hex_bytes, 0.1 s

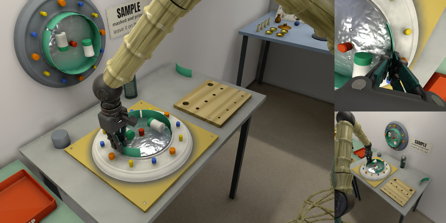R -184 629 669, 0 100 0, -63 0 -77, 4. Base. Camera 691, -2 59 81, 100 3 0

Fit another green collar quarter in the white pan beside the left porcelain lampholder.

800800800800800800DC7800800800
